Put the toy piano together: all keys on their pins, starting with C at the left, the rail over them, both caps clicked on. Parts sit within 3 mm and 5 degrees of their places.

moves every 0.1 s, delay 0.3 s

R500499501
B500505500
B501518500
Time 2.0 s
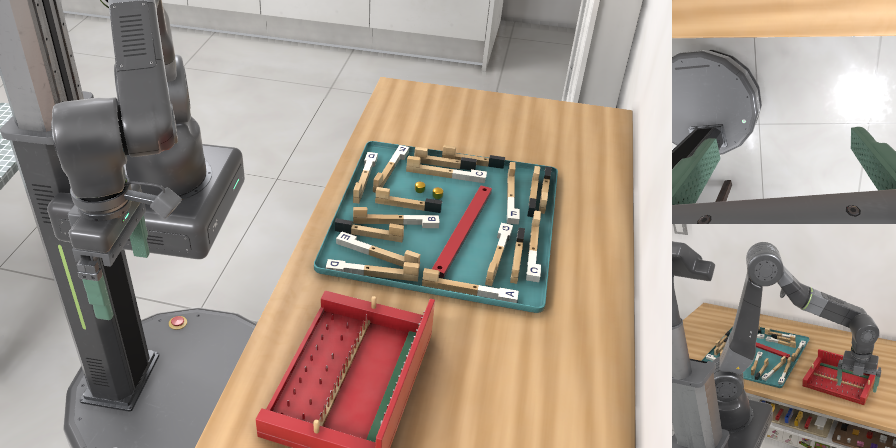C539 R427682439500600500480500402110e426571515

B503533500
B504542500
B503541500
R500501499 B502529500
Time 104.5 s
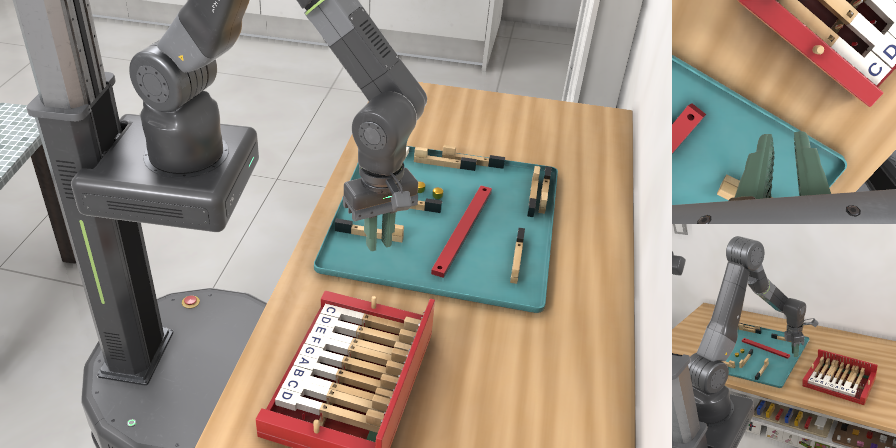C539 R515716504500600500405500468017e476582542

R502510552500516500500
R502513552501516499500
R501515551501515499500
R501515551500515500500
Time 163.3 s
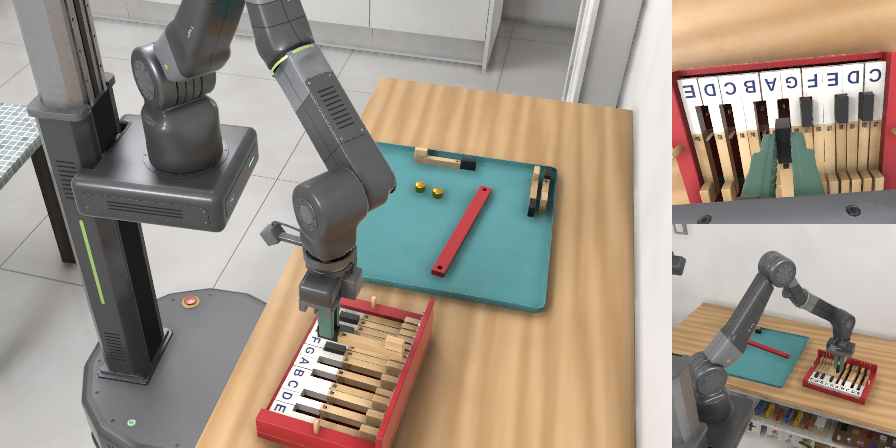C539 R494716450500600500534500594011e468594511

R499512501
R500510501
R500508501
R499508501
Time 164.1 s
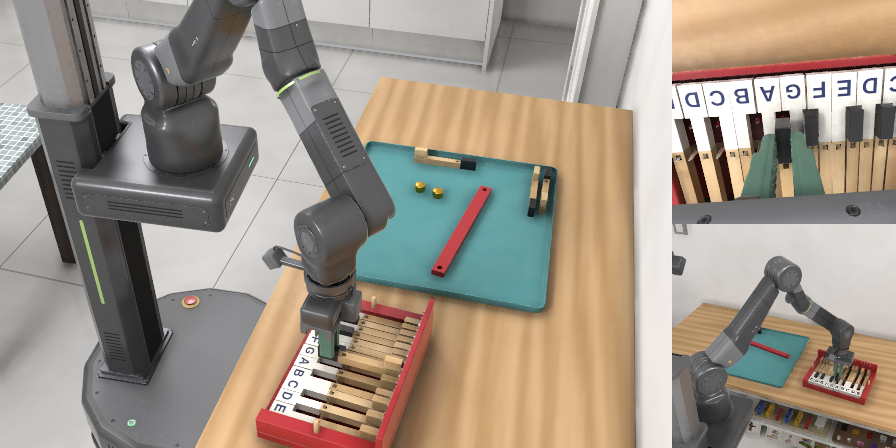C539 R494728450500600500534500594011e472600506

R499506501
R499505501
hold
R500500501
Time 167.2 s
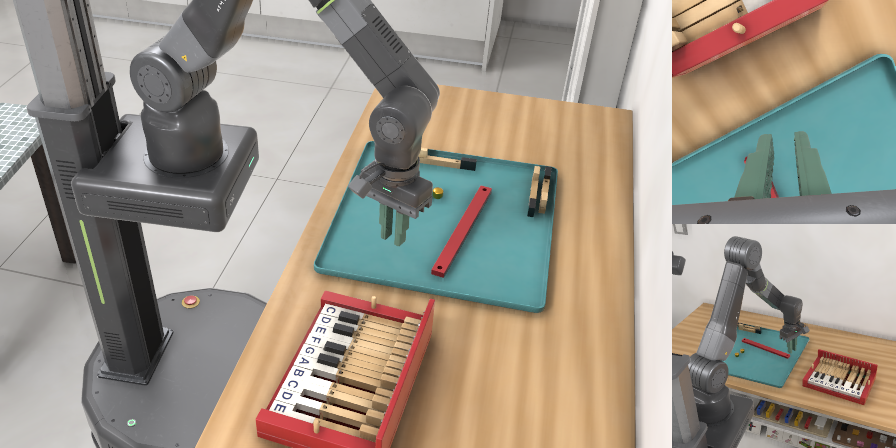C539 R523716507500600499415500553017e481584546

R523500548501470500500
R523502548500470500500
R524505548500470500500
R523508548501470500500
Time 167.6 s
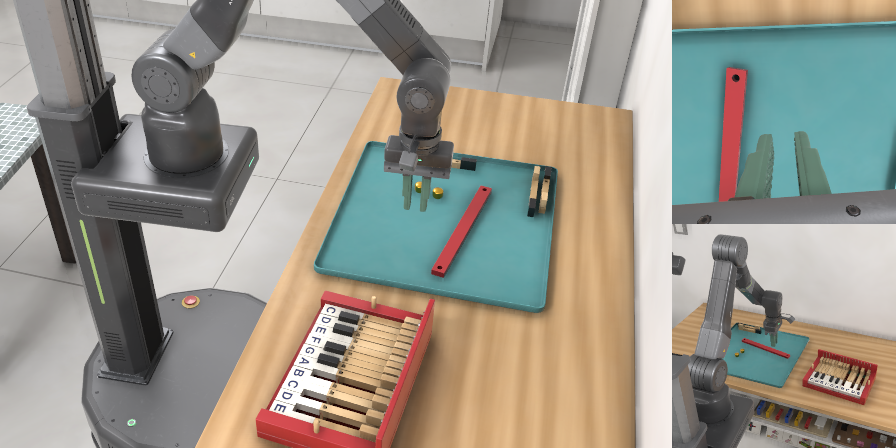C539 R534716529500600500400500509017e485585558

R523512547501470500500
R523514546501470499500
R522515546501470499500
R522515546500470500500
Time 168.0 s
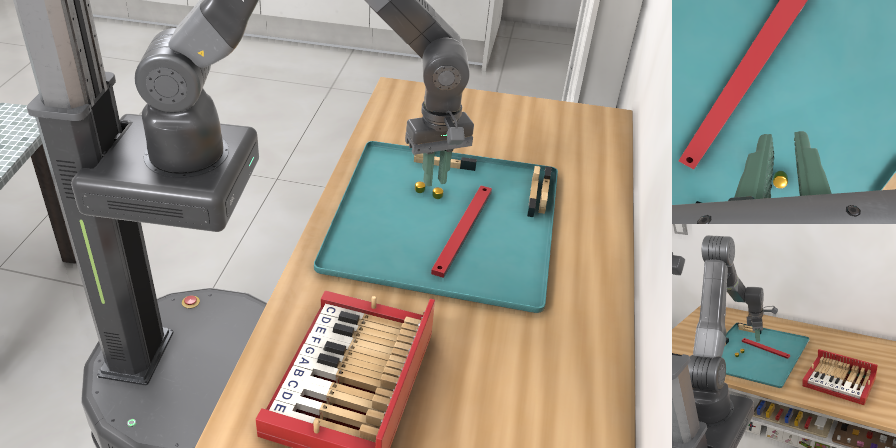C539 R545719550499600500407499463017e492589569

R522514546500470500500
R522512544501471499500
R521510542501472499500
R517506536500476500500
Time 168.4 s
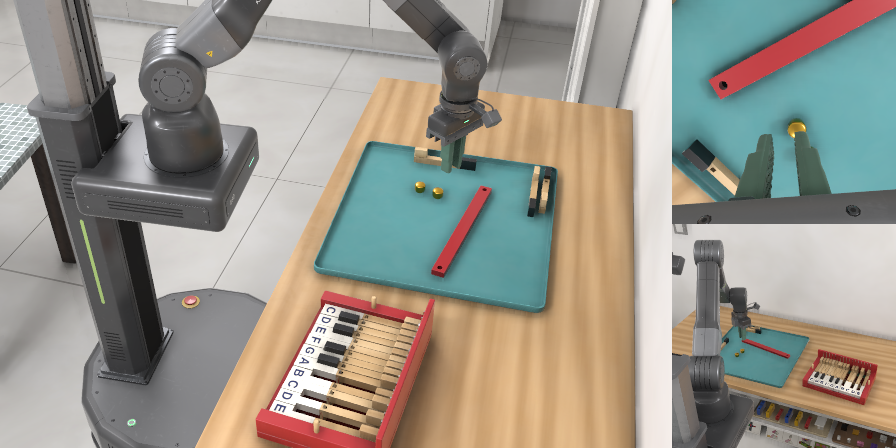C539 R556726571499600500434499425017e499596581

R513502528500483500500
R508500516501490500500
R503499506501495499500
hold
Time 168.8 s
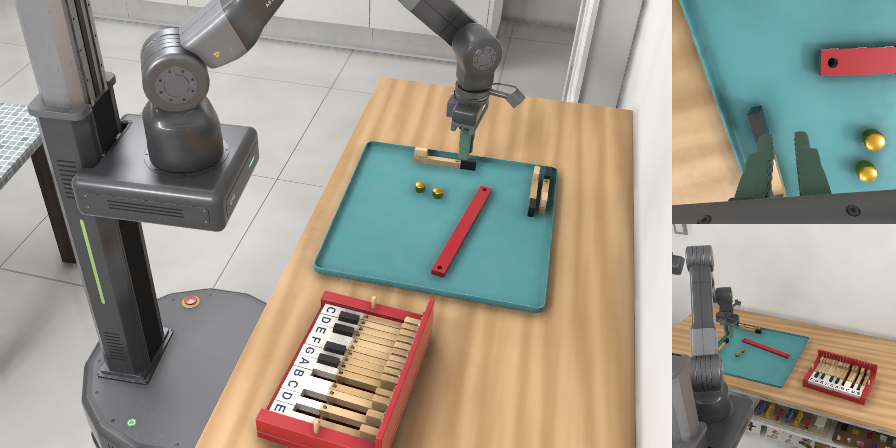C539 R565730588500600500467499405017e503603590

hold
R499500499500501500500
hold
hold
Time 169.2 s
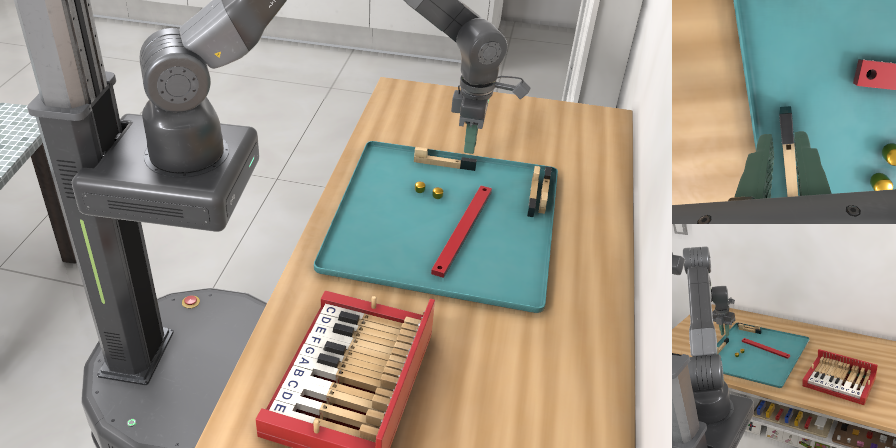C539 R566730591500600500474500403017e503603591

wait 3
R498499498
R498499497
hold
hold
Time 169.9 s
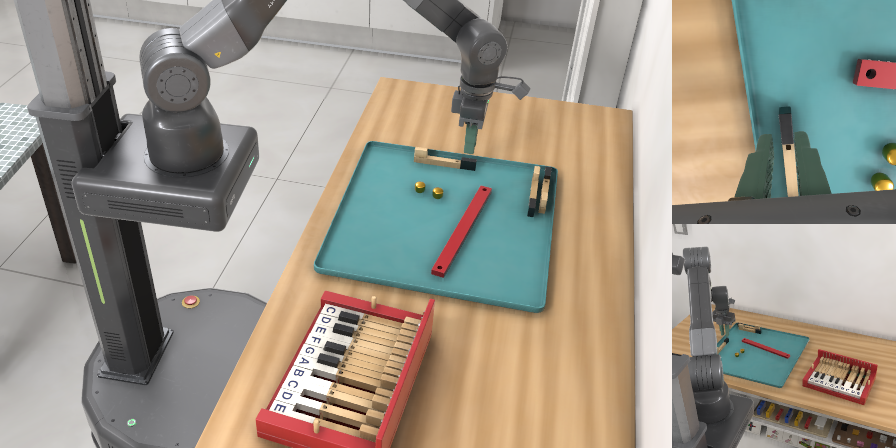C539 R566730591500600500473500404017e503603591

hold
R499509499500500500503
R499518499
R499519499
R499513500
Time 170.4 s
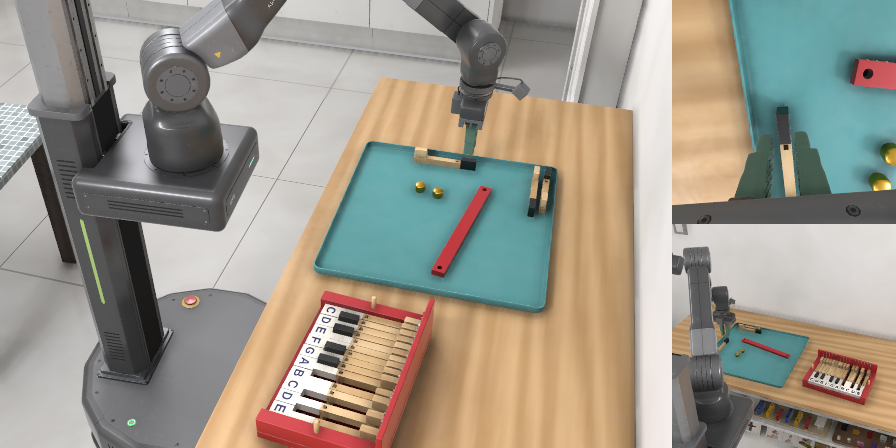C539 R566731591500600500473500404017e504604591

R499506500
hold
hold
hold
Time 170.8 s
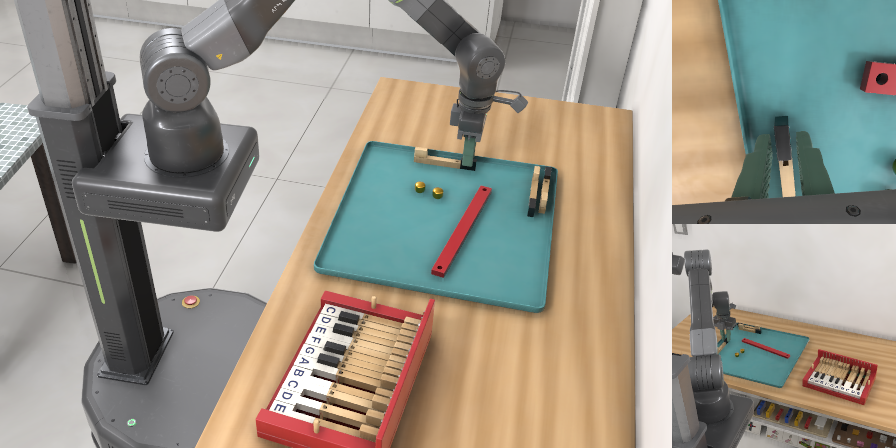C539 R566738591500600500473500404020e507608592

hold
R499500499500499500480
hold
hold
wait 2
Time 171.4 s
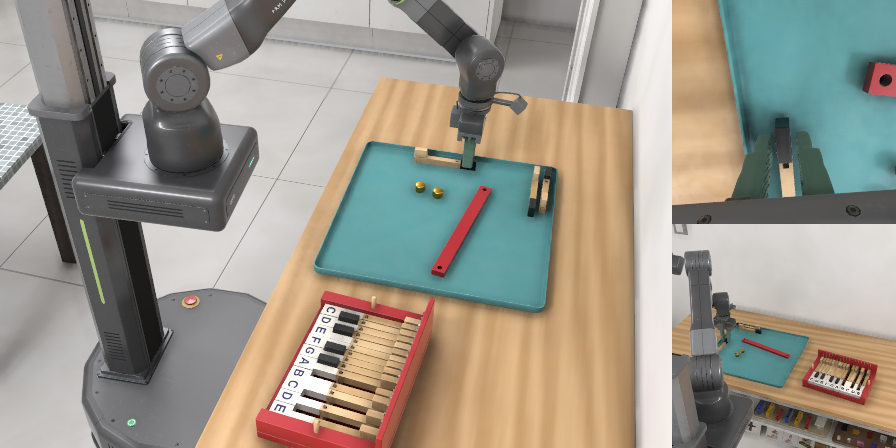C539 R566739591500600500474500403020e507608592

hold
R499493500
R499482500
R499472499500502500500
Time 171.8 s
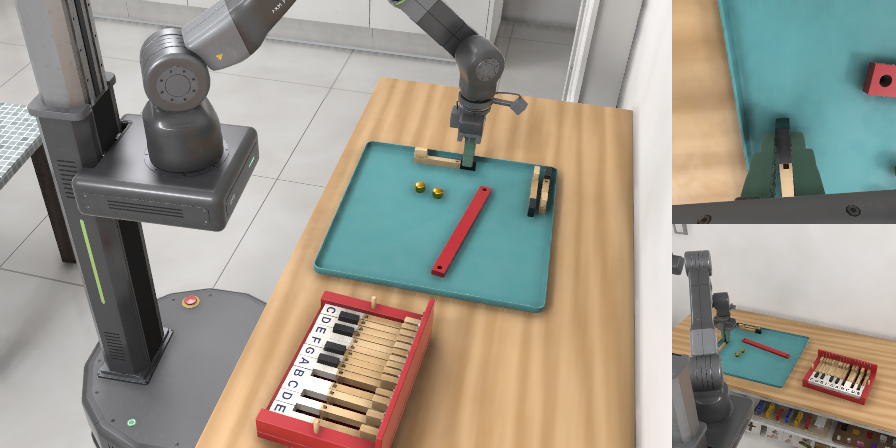C539 R566739590500600500474500403011e507608592

R499466498500505500500
R496464493500511500500
R492463485500518500500
R486468474500524500500
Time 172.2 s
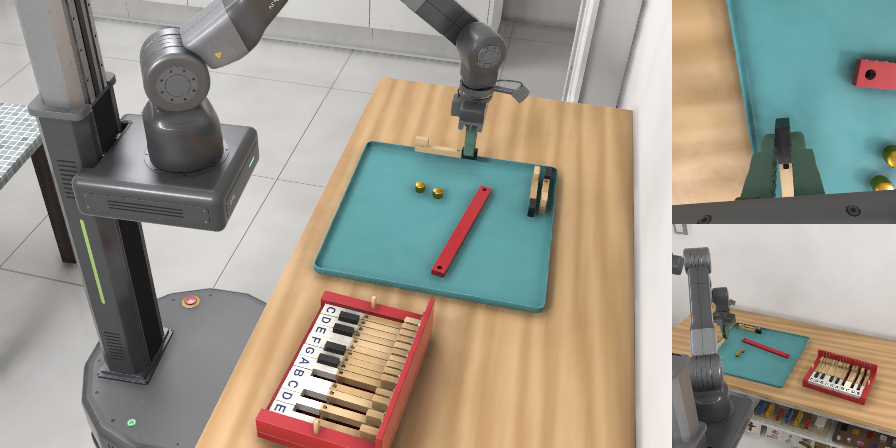C539 R566728590500600500471500404011e502602590

R480476462500528500500
R477486455500529500500
R476493452500529500500
R475498451500529500500
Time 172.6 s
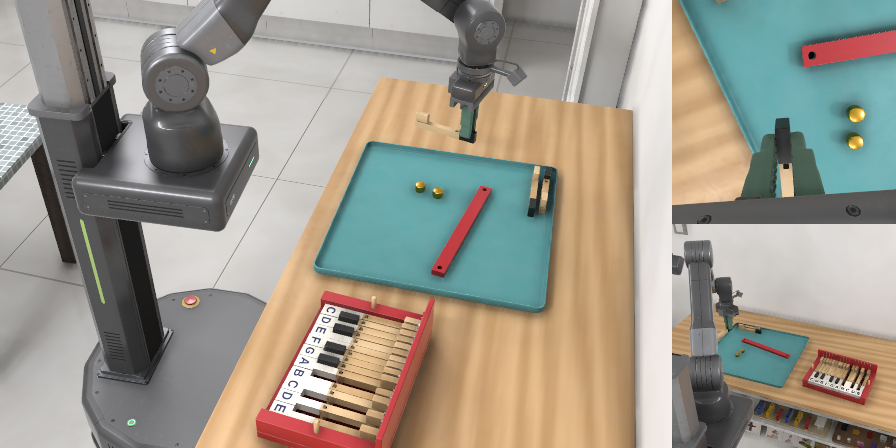C539 R560715579500600500440500420011e494591583

R475499451500528500500
R475499452500528500500
R475499452500529501500
R475499452499529501500
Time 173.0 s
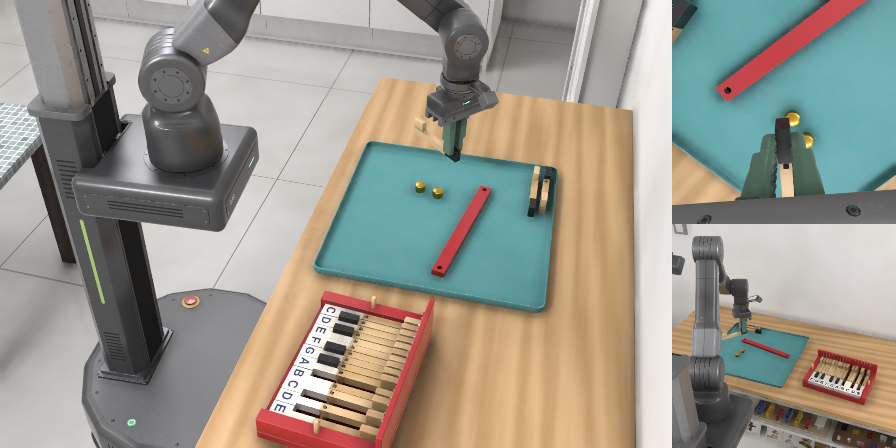C539 R550713558501600501411501454011e488586572

R475500452499529500500
R475500452499529500500
R475499452500528500500
R475499452500528500500
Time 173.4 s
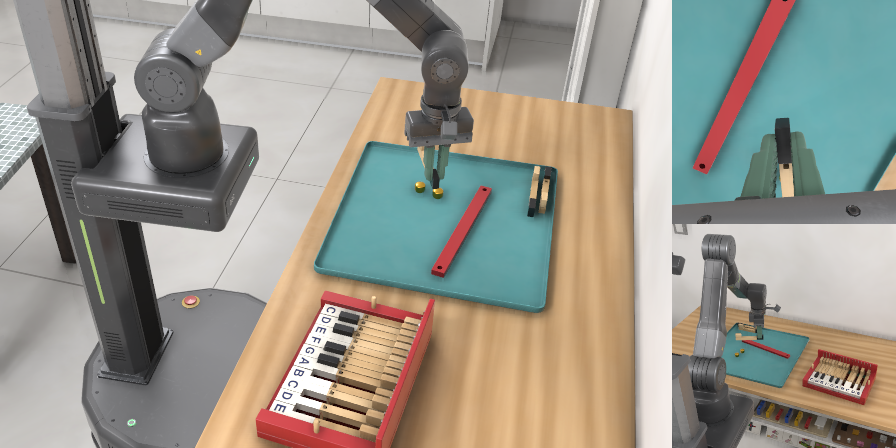C539 R538713534500600500400500503011e484584561

R475499452499529500500
R476499452499529500500
R476499452500529500500
R475500452500529500500
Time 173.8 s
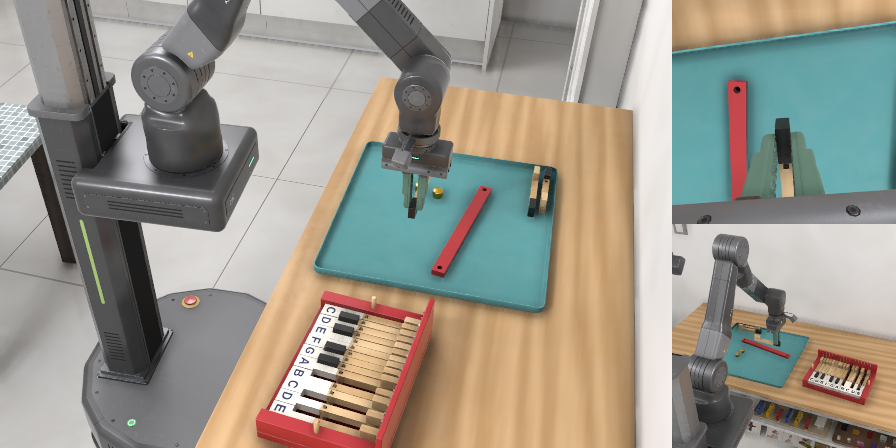C539 R528713515500600500409500541011e480583549

R475500452499528501500
R475499453499528501500
R476500453499529500500
R475501453500529500500
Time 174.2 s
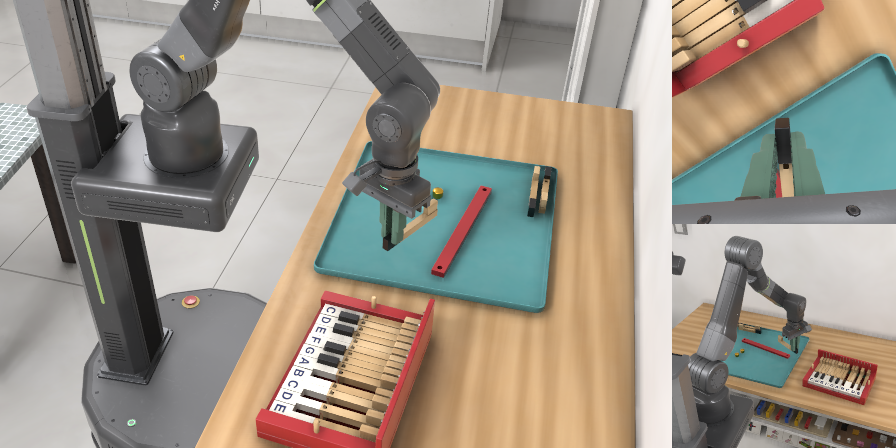C539 R517713493500600500435500576011e476584537

R475502453500529500500
R475503453499529500500
R475504453499528500500
R476503455499527500500
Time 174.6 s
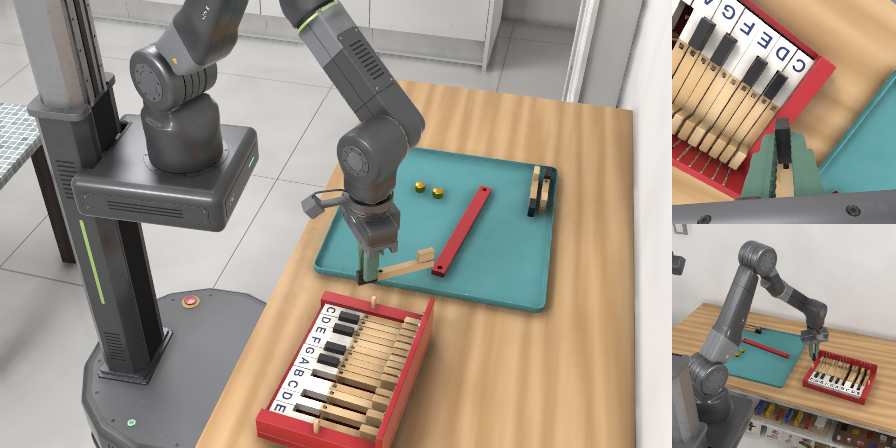C539 R506714472500600501475499597011e472587525

R478503457499526500500
R481501464500523500500
R486500473500517500500
R491499484499510500500
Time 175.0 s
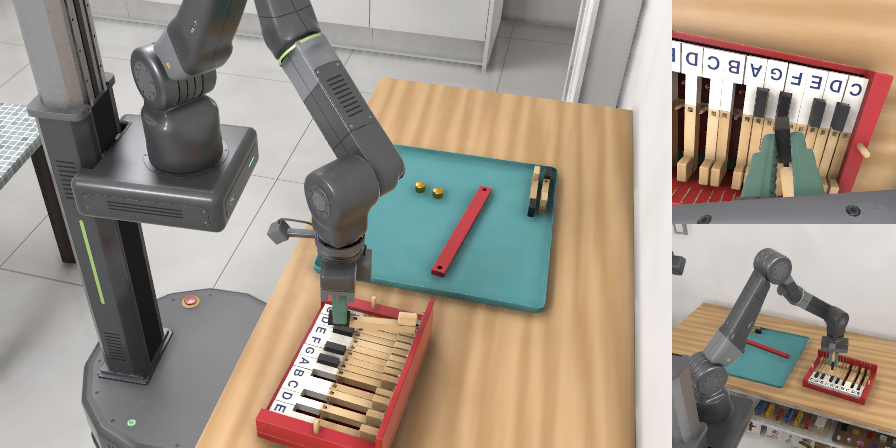C539 R496716451500600500517500598011e469593512

R496499494
hold
hold
hold
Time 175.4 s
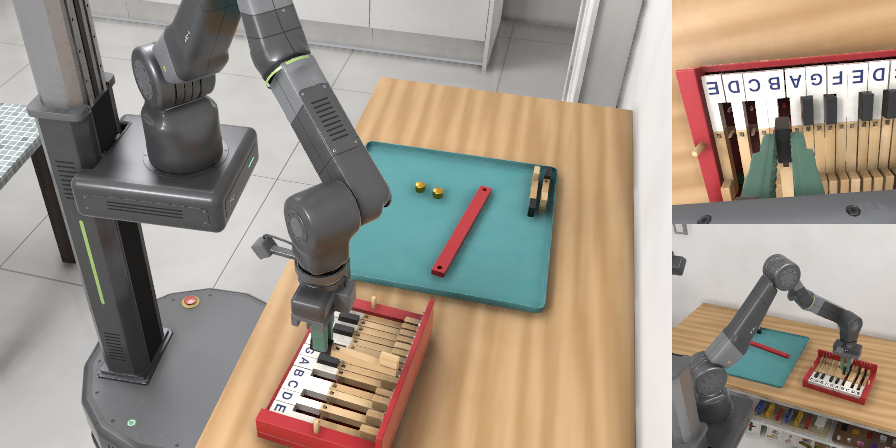C539 R492716443500600500534500594011e467595508

R499499501500500500500
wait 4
R500499502
R500499503
hold
hold
hold
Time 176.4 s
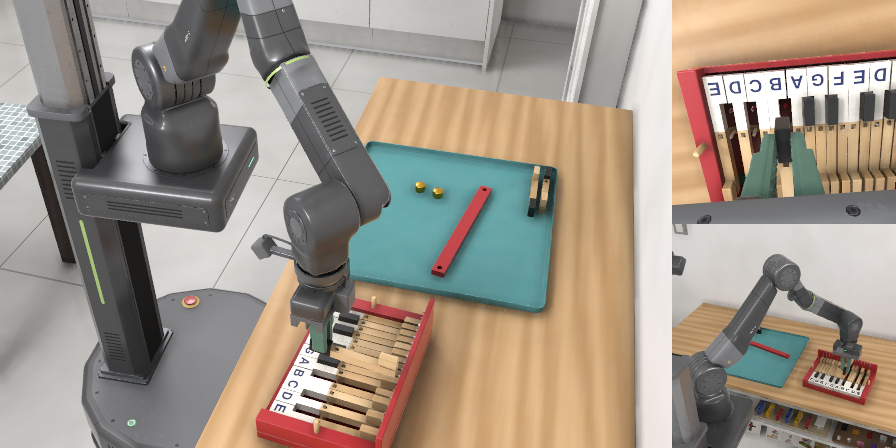C539 R492716443500600500534500594011e467595508

R500507501
R500515501
R499517501
R499514501
R499512502
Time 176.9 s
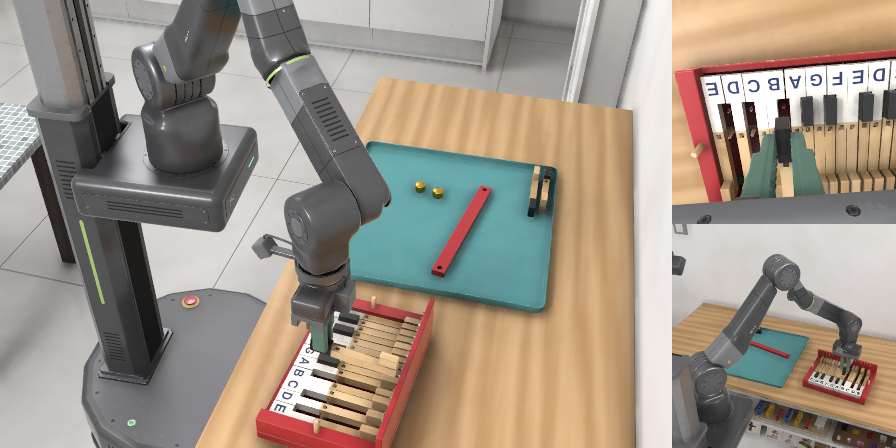C539 R492719444500600500534500594011e468597506

R499510502
R500508501
R500508501
R500509501
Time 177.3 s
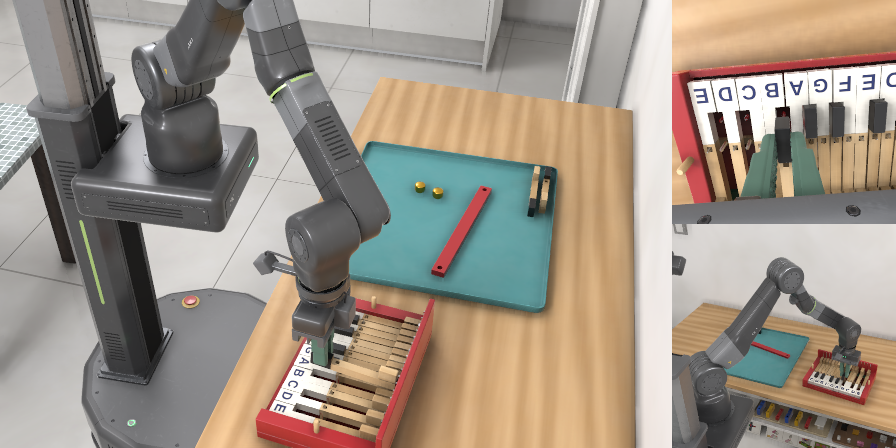C539 R492725444500600500534500594011e469600504

R499509501
R499508501
R499507501
R499506501
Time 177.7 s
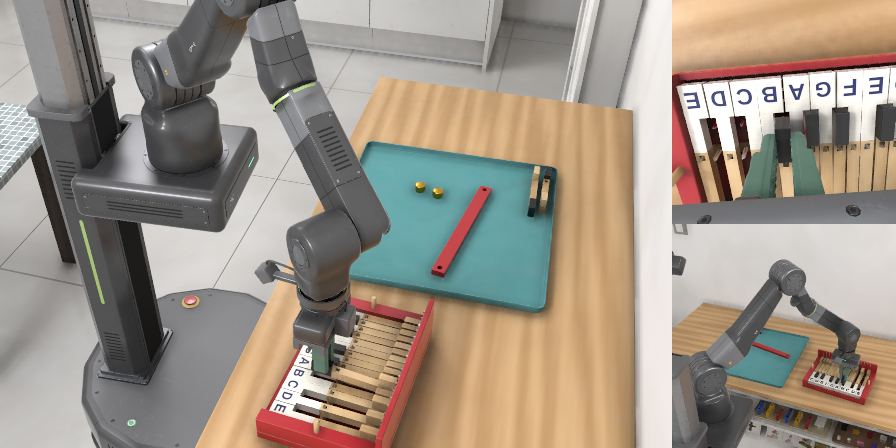C539 R492730444500600500534500594011e471602502

R499505501
R499503501
hold
hold
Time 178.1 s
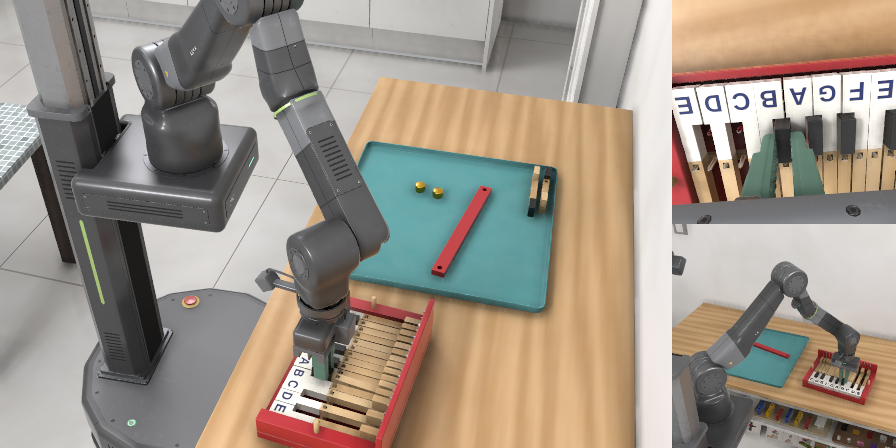C539 R492733444501600500534500594011e471604501

R500500501500500501510
R500500501500500501506
hold
hold
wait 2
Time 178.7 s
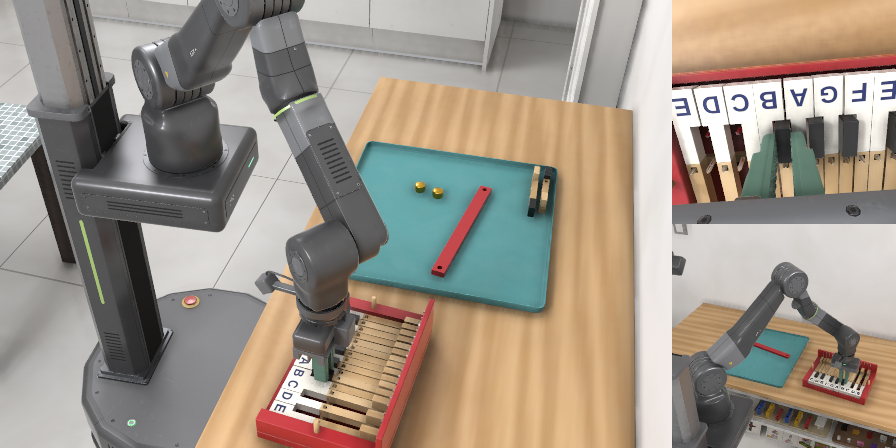C539 R492733444501600499534500594015e471604501

R499497501
R499487501
R500476502500499500500
R507467509500494500500
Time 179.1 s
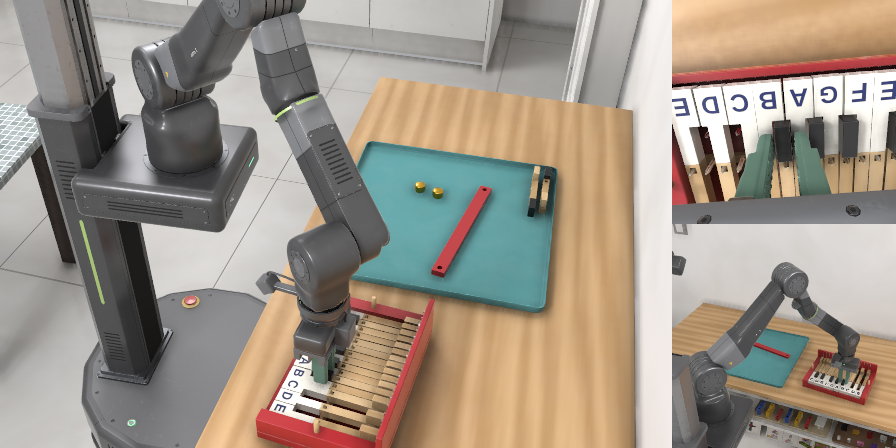C539 R492733444500600500534500594017e472604501

R516464518500489500500
R525473529500486500500
R532485537500484500500
R537493540500484500500
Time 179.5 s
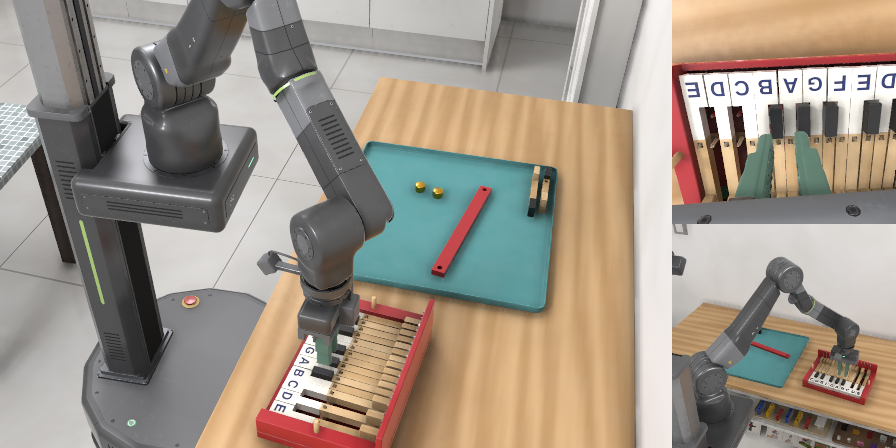C539 R496720447500600499526500597017e470596509

R537497540500484500500
R537499541501484500500
R537499541501484500500
R537499541500484500500
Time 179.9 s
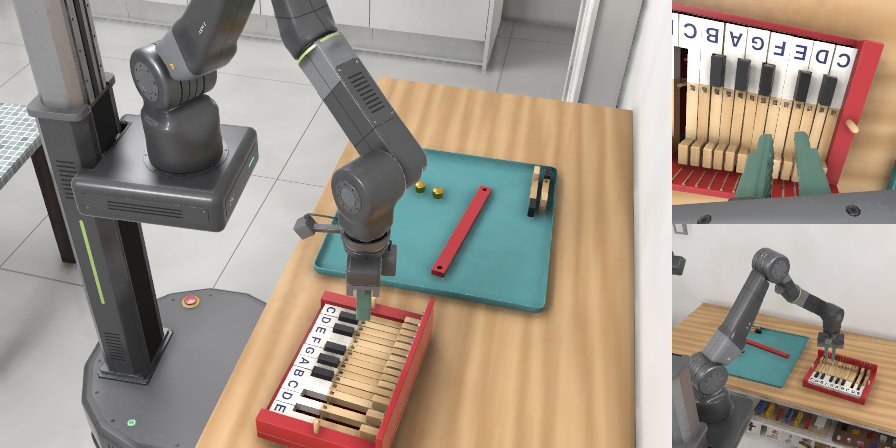C539 R511716464500600499501501600017e476592520

R537499541500484500500
R537499541500484499500
R537499541500484499500
R537499540500484500500
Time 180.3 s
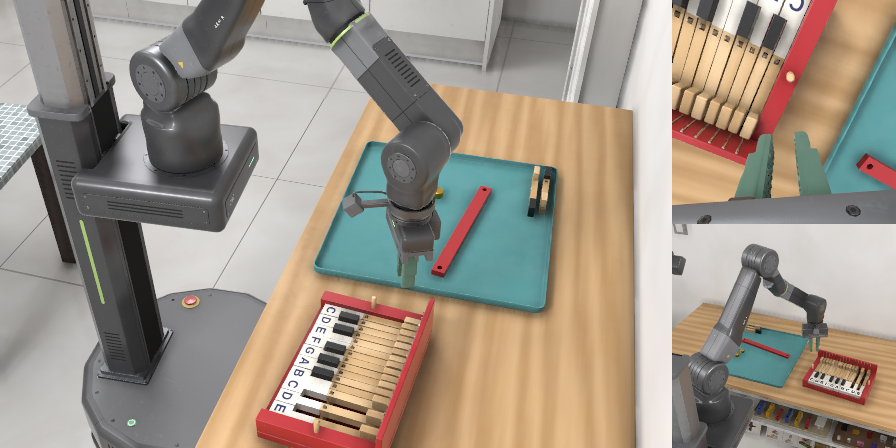C539 R531716484499600499474500596017e484592530

R537499540501484500500
R537500541501484499500
R536500540500484499500
R536502540500484500500
